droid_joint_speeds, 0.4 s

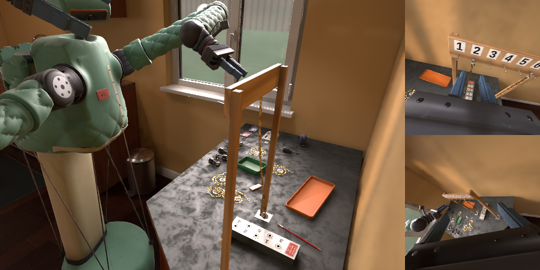R joints 20 79 41 117 -76 89 34, 513 -577 743, 78 37 -50, 17 -90 -40, 110. L joints 118 21 -96 116 -126 71 88, 721 -165 568, 81 -30 -50, -34 -94 0, 30. Torso joints 715. Camera 785 -998 749, -19 88 -43, 98 22 2

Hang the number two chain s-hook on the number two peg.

[0.00, 0.00, 0.00, 0.00, 0.00, 0.00, 0.00, 0.00, 0.14, 0.12, 0.11, 0.37, 0.14, 0.20, 0.17, 0.72, 0.000]
